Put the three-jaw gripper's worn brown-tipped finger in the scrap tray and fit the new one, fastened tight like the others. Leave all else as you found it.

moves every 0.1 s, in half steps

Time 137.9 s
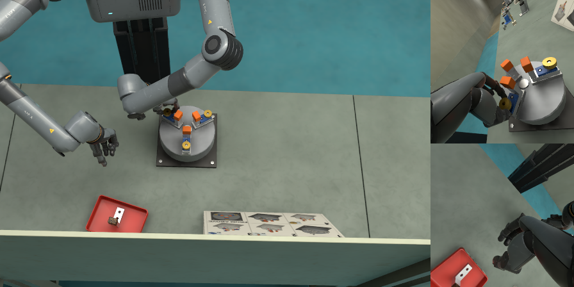C566 R434857393516585450514548587033t516522623i526572625m506572624r487541566e358770434 L478872443500600500406500467009t516471623i525434625m506456567r487460559e521772439

hold
hold
L500500500500496500500t502488497i499512497m500499499r500499499
L500500500500486500500t501496499i500504499m500499500r500499500
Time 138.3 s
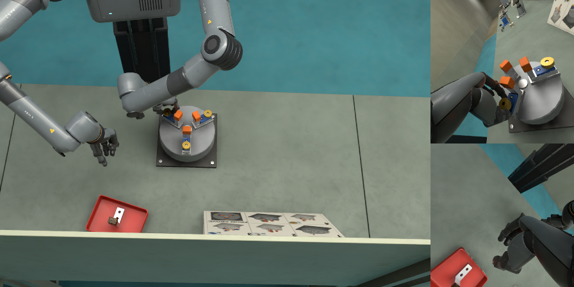C566 R434857392516585450514548587033t516522623i526572625m506572624r487541566e358770434 L478872443500600500405500468009t515471623i525434625m506456564r487458557e521772439

L500498500500452500500t500501500i500499500m500500501r500501501
L498500499500416500500t501501500i500499500r500501501e536520509
L498500499500400500500t501502500i500498500
L499500497500398500500t501502500i500498500
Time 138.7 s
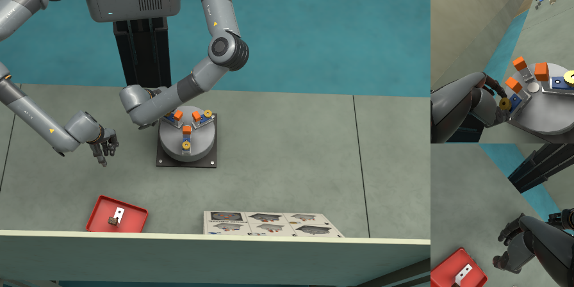C566 R434857392516585450514548587033t516522623i526572625m506572624r487541566e358770434 L478872442500600500434500425013t515473623i526431625m506456565r487459558e527776440

L500500496500396500500t500503500i500497500
L499500497499396502500t500504500i500499500m500501502r500500502
L499500497499398502500t501504500m500500506r500501505
L500500496499404502500m500500506r500501506
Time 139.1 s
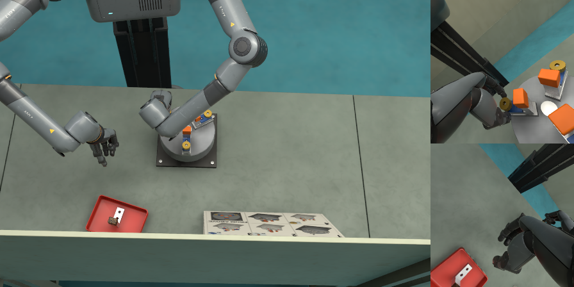C566 R434857392516585450514548587033t516522623i526572625m506572624r487541566e358770434 L477872441501600500506500400017t516477623i526429625m506457568r487459560e542781447

L500500496501440503500m500500506r500500505
L500500500501478503500m500500504r500500504
hold
hold
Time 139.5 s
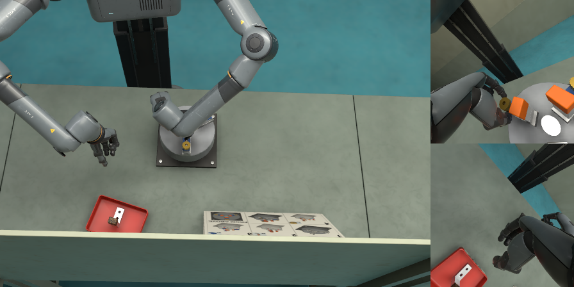C566 R434857393516585450514548587033t516522623i526572625m506572624r487541566e358770434 L478872441500600500533500405018t517478623i526429625m506457574r487460566e548782450

hold
hold
L502500501500502500500t500496500i499505500
hold
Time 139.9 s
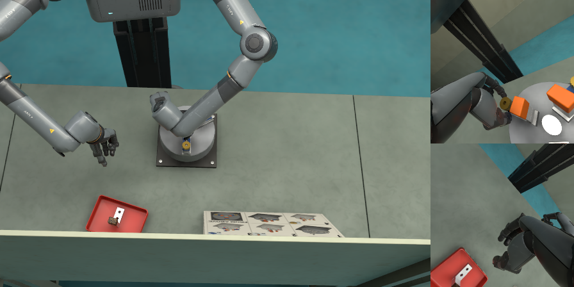C566 R434857392516585450514548587033t516522623i526572625m506572624r487541566e358770434 L477872441500600500532500405017t517477623i526431625m506456574r487460566e548782450

L500500500500504500500t500496500i499505500
Lt500497500i500500499
Lt500497500
L501500498500508500500t500497500
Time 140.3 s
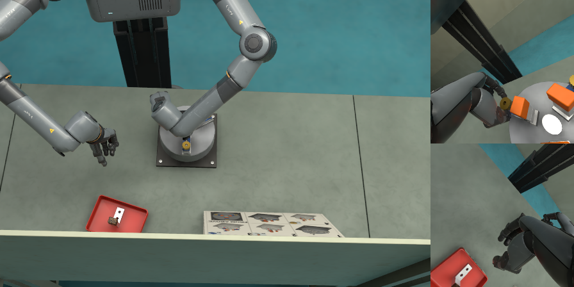C566 R434857393516585450514548587033t516522623i526572625m506572624r487541566e358770434 L477872441500600500530500405013t517473623i525431625m506456574r487460566e548782450

L501500503500542500500t500497499i499508499
L500500504500578500500t501491498i499515497m500500497r500500497
L498500504500598500500t501487496i498517495
L498500504498604499500t502485496i499516495m500500497r500500497e424478464
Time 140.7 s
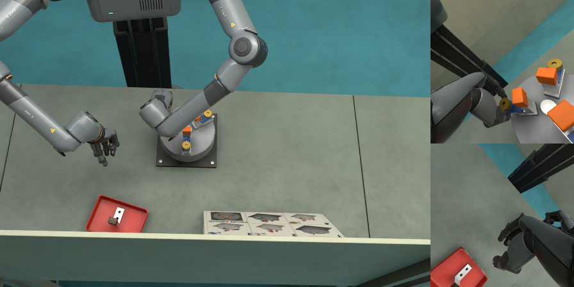C566 R434857393516585450514548587033t516522623i526572625m506572624r487541566e358770434 L478872442499600500482500402010t517472623i525434625m506456572r487460564e538781445

L501500503498606499500m500500497r500500497
L501500503501608498500m500500497r500500497
L501500503501608498500m500500497r500500497
L501500503498600499500m500500497r500500497
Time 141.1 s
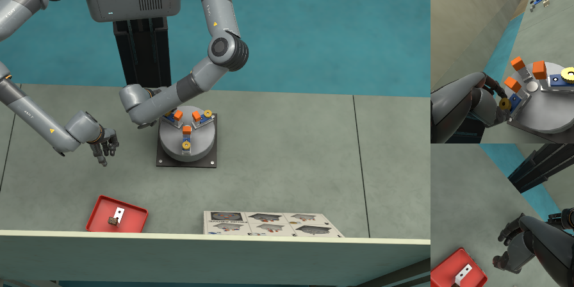C566 R434857392516585450514548587033t516522623i526572625m506572624r487541566e358770434 L478872442500600501418500443010t516471623i525434625m506456568r487460560e524775439

L501500503498564499500
L500498500500524500500m500500497r500499498
hold
L500500500
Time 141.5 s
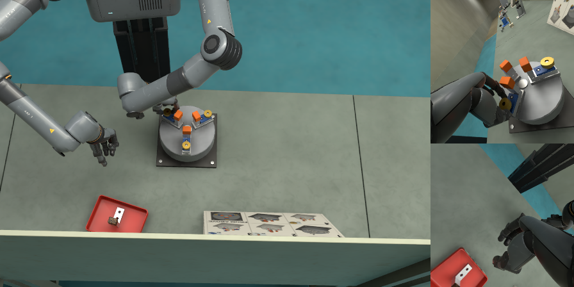C566 R434857392516585450514548587033t516522623i526572625m506572624r487541566e358770434 L478872443500600500405500469010t516472623i525434625m506456565r487459558e521772438

Lt502489497i499512496m500499499r500499499
L499500502500496500500t501496499i500504499m500499500r500499500
L498500499500486500500t500501500i500499500m500500501r500501501
L498500499500452500500t500501500i500499500r500501501
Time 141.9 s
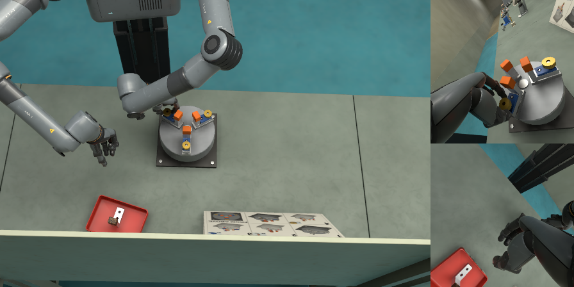C566 R434857392516585450514548587033t516522623i526572625m506572624r487541566e358770434 L478872443500600500407500464012t516472623i525433625m506456565r487459558e521773439

L498500499500416500500t500502500i500499500
L498500499500400500500t500503500i500499500
L499500497500398500500i500498500
L500500496500396500500
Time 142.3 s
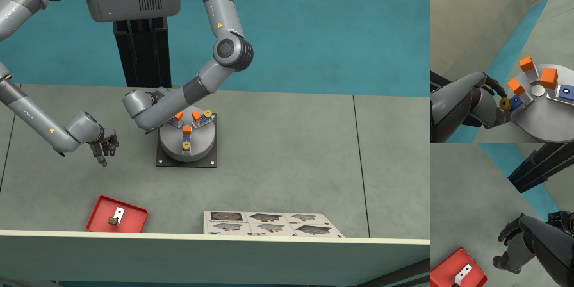C566 R434857392516585450514548587033t516522623i526572625m506572624r487541566e358770434 L477872442500600500450500414015t516475623i526430625m506456565r487459558e531779442

L500500496499396502500t500502500e570516531
L500502496499396502500t501502500m500501505r500501504
L499500497499402502500m500500506r500501506
L501500498500440500500m500500506r500500506
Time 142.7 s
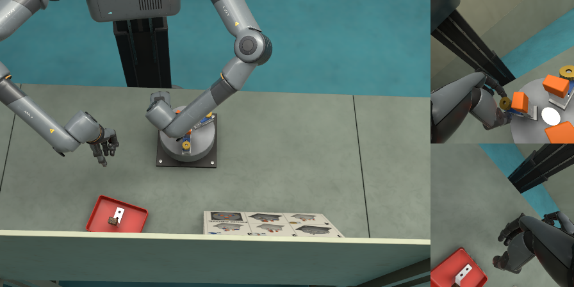C566 R434857392516585450514548587033t516522623i526572625m506572624r487541566e358770434 L477872441501600500523500403017t517477623i526429625m506457569r487460562e546782449

Lm500500504r500500504
L498500499499498502500m500500503
L497500501t500501501r500500502
Lm500500501
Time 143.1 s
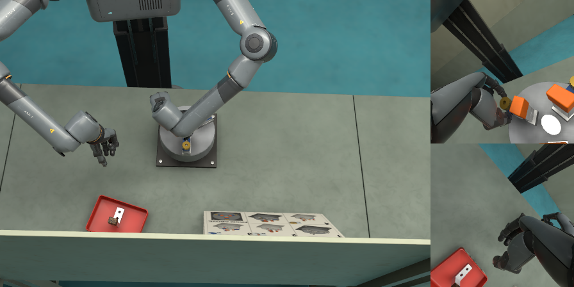C566 R434857392516585450514548587033t516522623i526572625m506572624r487541566e358770434 L477872441500600500532500405018t517478623i526429625m506457574r487460566e548782450

Lm500500501
hold
hold
L501500503
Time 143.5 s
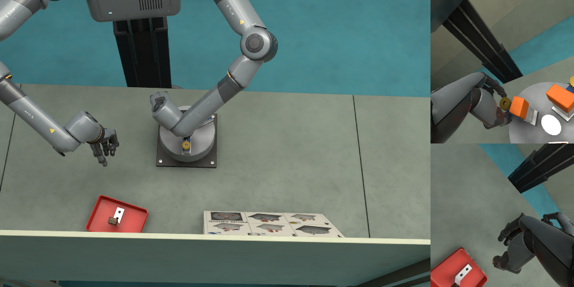C566 R434857393516585450514548587033t516522623i526572625m506572624r487541566e358770434 L477872441500600500532500405019t517478624i526429625m506457575r487460567e548782450

hold
hold
L500500500
hold
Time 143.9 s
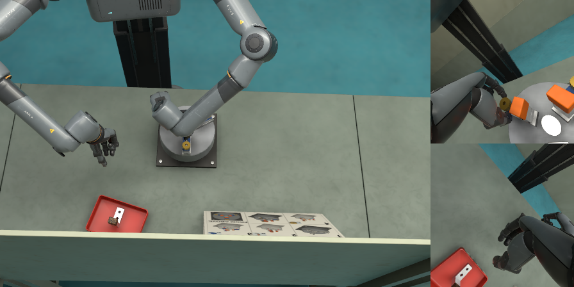C566 R434857392516585450514548587033t516522623i526572625m506572624r487541566e358770434 L477872441500600500532500405019t517478624i526429625m506457575r487460567e548782451

Lt500493500i499505500
hold
L500500500500502500500t500494500i499506500
L500500500500504500500t500494500i500500499
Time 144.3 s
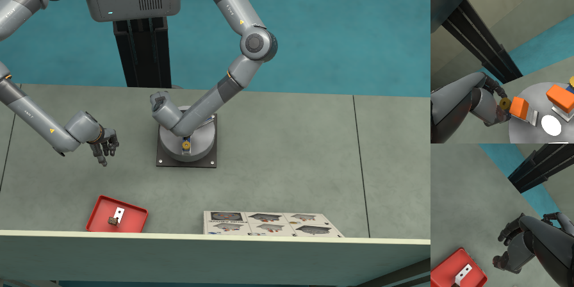C566 R434857393516585450514548587033t516522623i526572625m506572624r487541566e358770434 L478872441500600500531500405012t517473624i525433626m506457575r487460567e548782451

Lt501493498i500507498r500500499
L500500500500502500500t501488496i499513496m500500497r500500497
L499500502500524500500t502483494i499519494
L500500504500562500500m500500497r500500497
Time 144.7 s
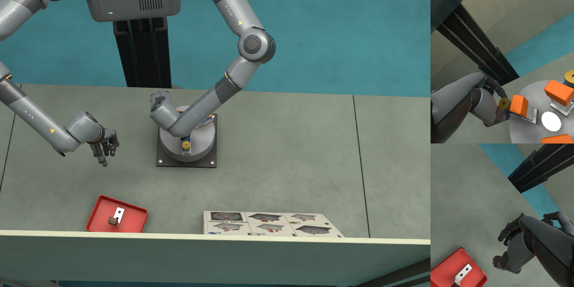C566 R434857392516585450514548587033t516522623i526572625m506572624r487541566e358770434 L478872441500600500518500402009t516471623i525434625m506457572r487460564e546782449

L500498504500590500500m500500497r500500497
L500498504501602498500m500500497r500500497
L500498504501606498500t504483495i499516495m500500497r500500497e423476466
L502498505500604500500
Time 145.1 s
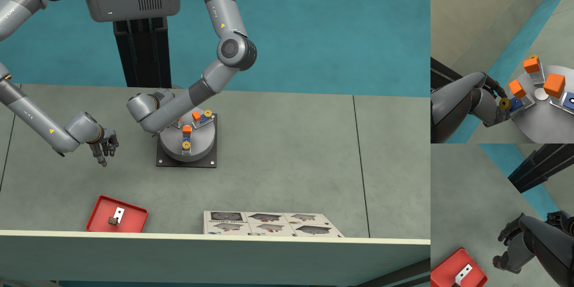C566 R434857392516585450514548587033t516522623i526572625m506572624r487541566e358770434 L478872442500600501445500416009t516471623i525434625m506456568r487460560e532779442

L503498504500606500500m500500497r500499497
L503498504498606499500
L503498504498582499500m500500497
L502498501500540500500r500499499
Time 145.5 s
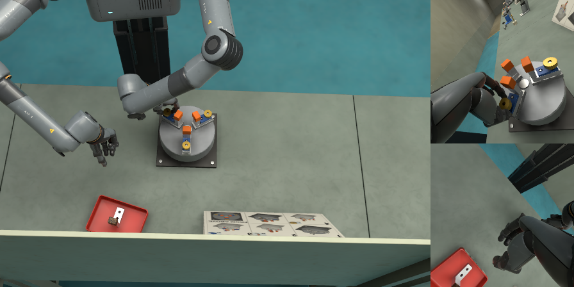C566 R434857393516585450514548587033t516522623i526572625m506572624r487541566e358770434 L478873443500600500405500468009t516471623i525434625m506456565r487459558e521773439

hold
Lm500499499r500499499
hold
hold
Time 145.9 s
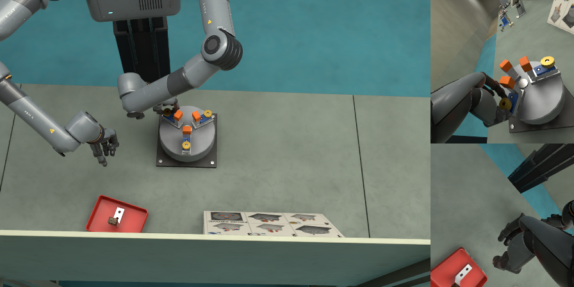C566 R434857392516585450514548587033t516522623i526572625m506572624r487541566e358770434 L478873443500600500405500468010t516471623i525434625m506455564r487458557e521772439

L500500500498496499500t503487496i499513496
L500500500500486500500t501496499i500504499
L500498500500452500500t500501500i500499500
L498498499500416500500t500501500i500499500
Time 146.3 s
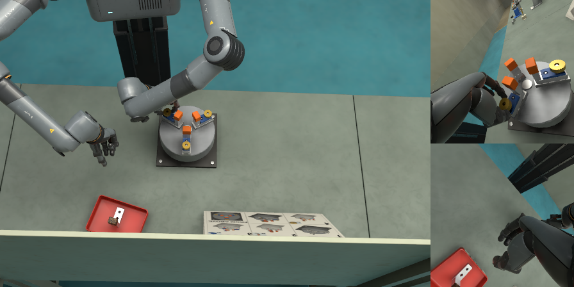C566 R434857393516585450514548587033t516522623i526572625m506572624r487541566e358770434 L478872443500600500416500446012t515473624i525433625m506455564r486458557e523774439

L499500497500400500500t500501500i500498500
L499500497500398500500t501502500i500498500
L499500497499396502500t501504500i501497500
L499500497499396502500i500498500e570516531
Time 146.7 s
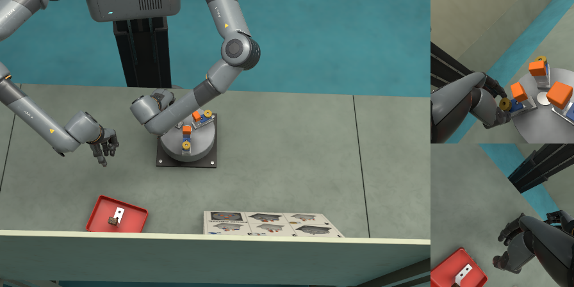C566 R434857392516585450514548587033t516522623i526572625m506572624r487541566e358770434 L478872442500600500476500403017t516476624i526430625m506455564r486458557e535780443

L500500496499396502500t500503500m500501504r500501503
L500500496500402500500t501502500m500500506r500502506
L501500498500440500500m500500506r500502506
L500500500499478502500m500500506r500500506
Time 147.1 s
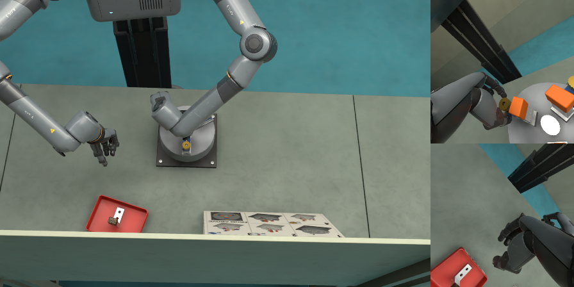C566 R434857392516585450514548587033t516522623i526572625m506572624r487541566e358770434 L478872441501600500531500405019t517478623i526429625m506456569r487460562e547782450

Lm500500505r500500504
Lr500500503
hold
Lm500500501
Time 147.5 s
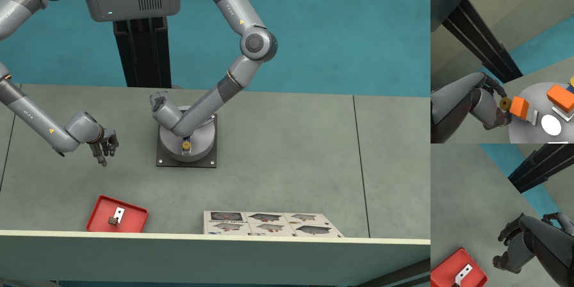C566 R434857392516585450514548587033t516522623i526572625m506572624r487541566e358770434 L477872441500600500532500405019t517478623i526429625m506456574r487460566e548782451

Lt500495500i500505500
L499500502500502500500
L499500502500504500500t500495500i500505500
Lt500496500i500500499
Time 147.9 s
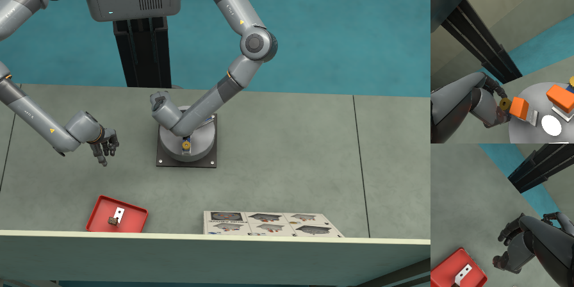C566 R434857393516585450514548587033t516522623i526572625m506572624r487541566e358770434 L478872441500600500531500405013t517474624i525433625m506456575r487460566e548782451

L501500498500502500500t500501500i500502500
L501500498500502500500t500495499i499508498m500500499r500500499
L499500502500524500500t501489497i499515496m500500497r500500497
L501500503500562500500t501484495i498518494
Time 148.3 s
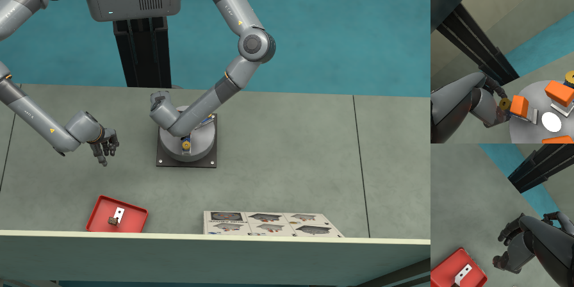C566 R434857393516585450514548587033t516522623i526572625m506572624r487541566e358770434 L478872441500600500518500402011t516472623i525435625m506456573r487460564e546782450

L501500503500590500500m500500497r500500497
L498500504500602500500t503484496m500500497r500500497
L500500504501604498500m500500497r500500497
L501498503501606498500t504485496i499517494m500500497r500500497e429470471
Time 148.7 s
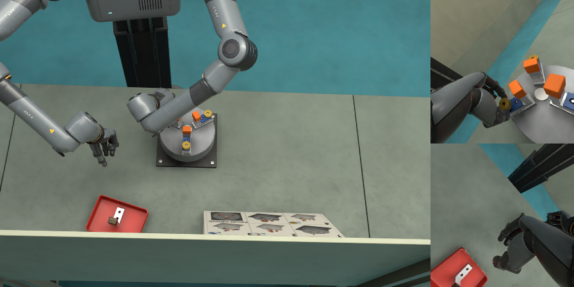C566 R434857392516585450514548587033t516522623i526572625m506572624r487541566e358770434 L478873442500600500446500416010t515472623i525435625m506456569r487460561e533780442

L503498504500606500500
L503500504498608499500m500500497r500499497
L501500503498582499500
L499498502500540500500m500500497
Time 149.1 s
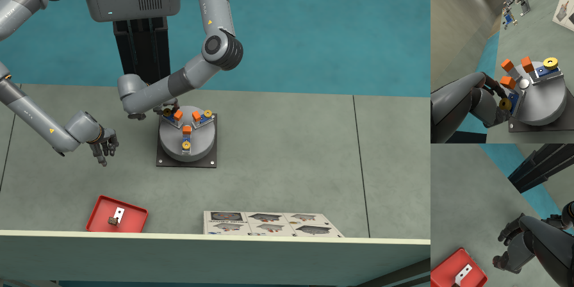C566 R434857393516585450514548587033t516522623i526572625m506572624r487541566e358770434 L478873443500600500406500467010t516472623i525435625m506456566r487459558e522773439

Lr500499499
hold
hold
Lm500499499r500499499
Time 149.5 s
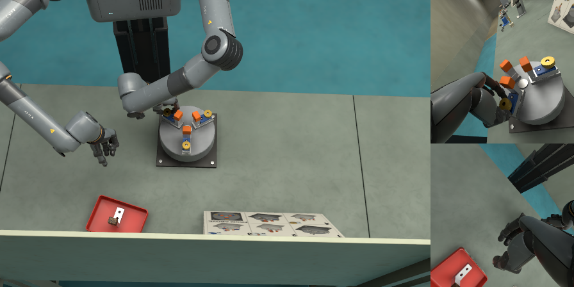C566 R434857392516585450514548587033t516522623i526572625m506572624r487541566e358770434 L478873443500600500405500468010t516472623i525435625m506456564r487458557e521773439

hold
L496498500
hold
hold
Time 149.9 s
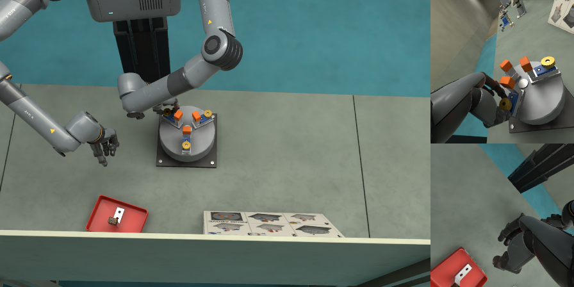C566 R434857392516585450514548587033t516522623i526572625m506572624r487541566e358770434 L478873443500600500405500468010t516472623i525435625m506455563r486457556e521773439

hold
L496498500500498500500t503488497i499513496
L496498500500488500500t501496499i500505499
L496498500500452500500t500501500i500499500
L495498497500416500500t500502500
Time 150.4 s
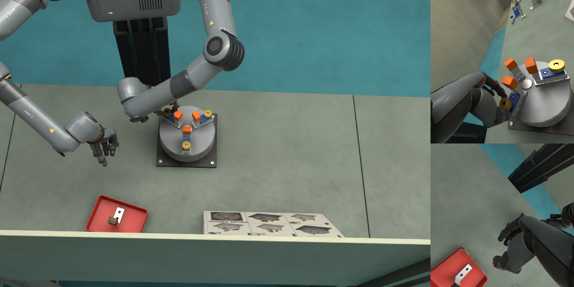C566 R434857392516585450514548587033t516522623i526572625m506572624r487541566e358770434 L478872443500600500415500447012t516472623i525432625m506455563r486457556e522774439

L496500498500398500500t500503500i500500499
L499500497500396500500t500503500i500500499
L499500497500396500500t500504500i500499500
L497500496499396502500i500498500
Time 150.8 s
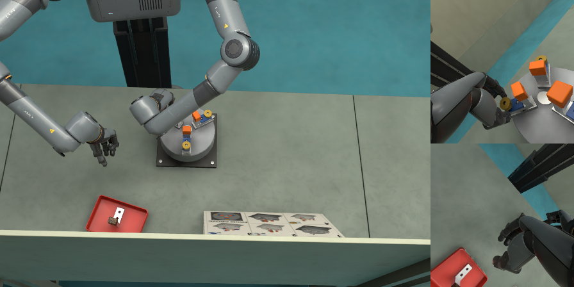C566 R434857392516585450514548587033t516522623i526572625m506572624r487541566e358770434 L477872442501600500477500403017t516476623i526430625m506455563r486457556e534780443

L499500497499396502500e575512538
L502500496500406500500m500500501r500500501
L502500496500440500500m500501505r500501505
Lt501501500m500500506r500503506
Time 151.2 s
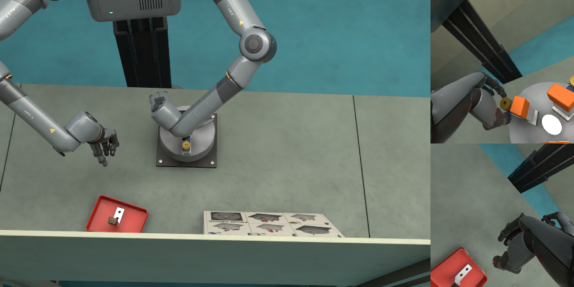C566 R434857393516585450514548587033t516522623i526572625m506572624r487541566e358770434 L477872441500600500532500405018t516477623i526429625m506456567r487458559e547782450

Lm500500506r500502507
Lm500500506r500501505
Lr500500504
Lm500501503
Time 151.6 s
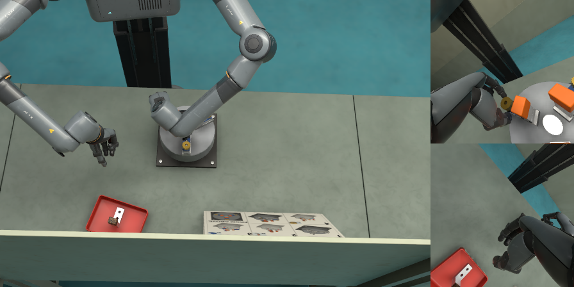C566 R434857392516585450514548587033t516522623i526572625m506572624r487541566e358770434 L477872441500600500532500405019t517478623i526429625m506456574r487460566e548782450

L504502502
L504502500
hold
L500500500
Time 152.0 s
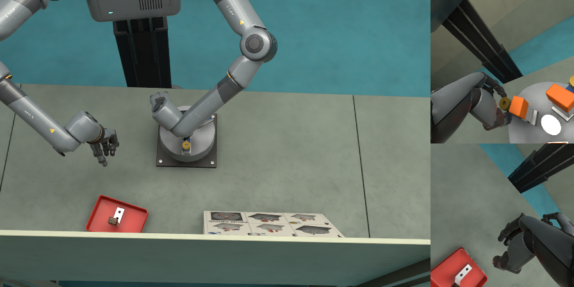C566 R434857392516585450514548587033t516522623i526572625m506572624r487541566e358770434 L477873441500600500532500405018t517478623i526429625m506456575r487460566e548783451

hold
hold
Lt500497500i500504500
hold
L500500500500502500500t500497500i500504500
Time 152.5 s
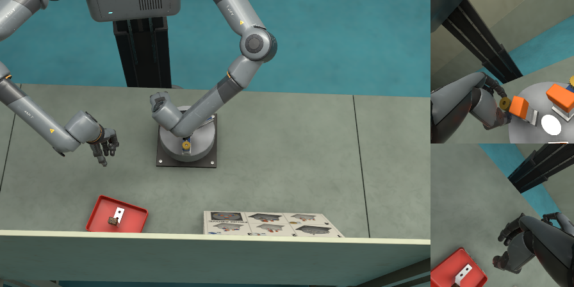C566 R434857392516585450514548587033t516522623i526572625m506572624r487541566e358770434 L477873441500600500532500405015t517476623i525431625m506456575r487460566e548783451

L500500500500504500500t500497501i500499500
hold
L500500500500510500500t500497500
L501500503500542500500t500495500
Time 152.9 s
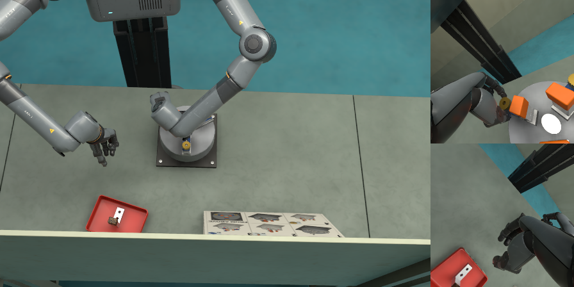C566 R434857392516585450514548587033t516522623i526572625m506572624r487541566e358770434 L477873441500600500528500404013t517473624i526430625m506456575r487460566e547783450

L500500504500578500500t500495500
L497498505500598500500t500498499i500503499
L497498505500606500500t501492497i499509498m500500498r500500498
L498498508500606500500t501485495i499514496m500500497r500500497
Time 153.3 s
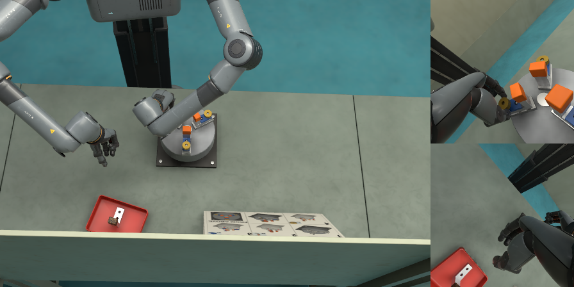C566 R434857392516585450514548587033t516522623i526572625m506572624r487541566e358770434 L478873442499600500463500407011t517471623i525432624m506456574r487460566e534780443

L501498507500608500500t501484495i499515496m500500497r500500497e430470474
L504498506501608498500m500500497r500500497
L504498506499598497500m500500497r500500497
L502498505498562499500m500500497r500500497
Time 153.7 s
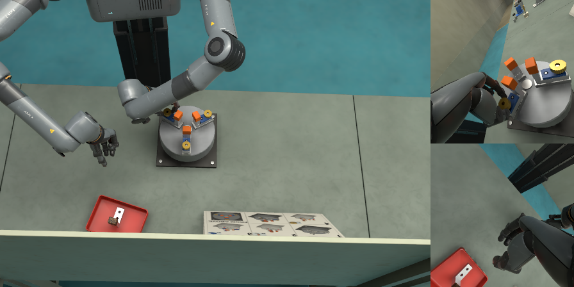C566 R434857392516585450514548587033t516522623i526572625m506572624r487541566e358770434 L478873442500600500409500459009t516471623i525434624m506456570r487460562e522774439

L501498503500524500500m500500497r500500497
hold
Lm500500497r500499498
Lt502488497i499510497m500500498
